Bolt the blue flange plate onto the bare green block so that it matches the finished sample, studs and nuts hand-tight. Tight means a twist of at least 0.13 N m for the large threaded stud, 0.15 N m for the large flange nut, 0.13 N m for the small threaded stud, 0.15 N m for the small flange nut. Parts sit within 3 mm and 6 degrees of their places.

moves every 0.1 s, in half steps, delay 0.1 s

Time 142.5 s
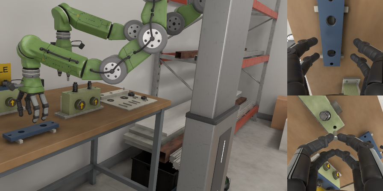C514 R411559540502600501536500407004t519491647i518511647m482505646r482494645e486505550 L397588485500600500418500557070t518544647i518458647m482458647r482543647e474536481

R503532503
R503512503
hold
hold
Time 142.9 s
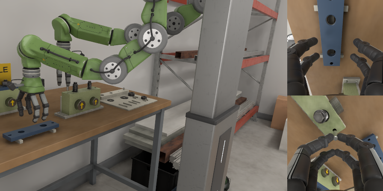C514 R411567540501600500536500407004t519491647i518511647m482505646r482494645e487507550 L398588486500600500418500557070t518544647i518458647m482458647r482543647e474536481

hold
hold
R505498503
R507496504
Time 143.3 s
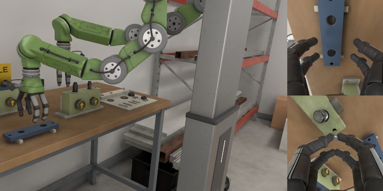C514 R411567540501600500536500407004t519491647i518511647m482505646r482494645e487508550 L397588486500600500418500557070t518544647i518458647m482458647r482543647e474536481

hold
hold
hold
R502508502
